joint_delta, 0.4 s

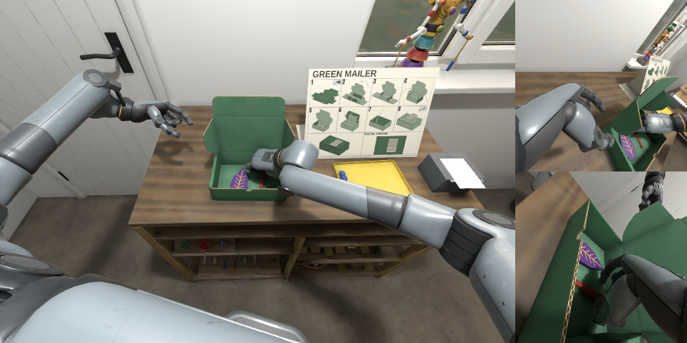R joints 56 26 -79 87 43 -33 -1, 575 120 806, 33 2 -94, 17 98 8, 14, tips 17 25 107, 26 67 109, 6 44 75, -13 41 66. L joints 13 68 -6 84 119 -65 14, 561 373 956, -17 -84 -52, -97 6 22, 28, tips 17 -15 124, 26 -77 125, 6 -43 75, -13 -41 67. Torso joints 656. Base. Head 15 52. Camera 123 20 1404, 59 16 -79, 26 -97 0

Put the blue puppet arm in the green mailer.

R537583537622551435507499t500500500i501500500m500500500r500500500 L499501500502500501501499t499500500i500500500m500500500r500500500 B500500500
